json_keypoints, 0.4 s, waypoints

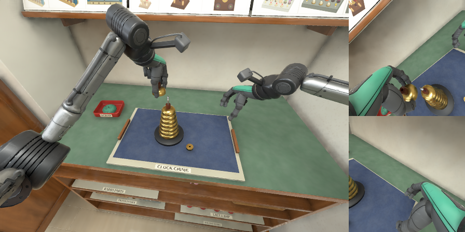R 557 -232 145, 0 28 -96, 100 -1 0, 65, tips 15 7 125, 24 87 125, 6 87 125, -10 40 66, -21 39 59. L 566 24 240, 1 -1 -100, -97 26 -1, 39, tips 15 -17 124, 24 -70 126, 6 -72 124, -10 -42 56, -22 -42 50. Base. Camera 163 -5 484, 74 -4 -68, -5 -100 1
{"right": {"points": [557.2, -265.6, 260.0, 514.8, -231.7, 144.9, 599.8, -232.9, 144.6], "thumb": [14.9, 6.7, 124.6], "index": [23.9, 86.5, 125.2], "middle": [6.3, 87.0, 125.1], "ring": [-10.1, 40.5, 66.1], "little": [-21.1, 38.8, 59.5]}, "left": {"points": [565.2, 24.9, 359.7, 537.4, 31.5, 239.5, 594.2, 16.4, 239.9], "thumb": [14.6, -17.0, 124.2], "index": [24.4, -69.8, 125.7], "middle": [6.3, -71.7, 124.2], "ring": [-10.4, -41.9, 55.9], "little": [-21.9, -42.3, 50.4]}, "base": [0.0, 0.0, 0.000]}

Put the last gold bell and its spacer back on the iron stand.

{"right": {"points": [557.2, -265.3, 260.1, 514.8, -231.5, 144.9, 599.7, -232.5, 144.6], "thumb": [15.0, 6.7, 124.8], "index": [23.9, 86.3, 125.2], "middle": [6.3, 87.0, 124.7], "ring": [-10.1, 40.3, 65.4], "little": [-21.2, 39.0, 58.9]}, "left": {"points": [559.5, 3.0, 356.3, 539.0, 7.6, 236.1, 581.4, -3.6, 236.5], "thumb": [18.0, -46.0, 117.2], "index": [21.7, -52.1, 120.7], "middle": [6.3, -61.5, 120.9], "ring": [-10.7, -42.2, 55.7], "little": [-21.4, -41.8, 51.2]}}
